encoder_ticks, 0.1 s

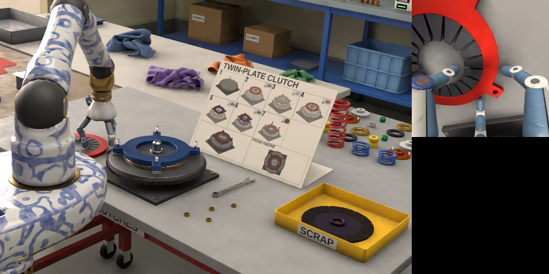R joints -41 59 -8 78 10 44 73, 506 327 15, -1 0 -100, 72 -69 0, 85, tips 0 -51 146, 44 25 146, -43 26 147. Torso joints 594. Base. Camera -734 -1134 822, 71 60 -37, 66 -75 6
1578,2722,1954,2934,2167,2549,2881,85,0,-51,146,44,25,146,-43,26,147,594,0,0,2048

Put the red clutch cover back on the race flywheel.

1580,2724,1956,2931,2168,2551,2880,77,0,-46,146,39,22,146,-39,23,147,594,0,0,2048
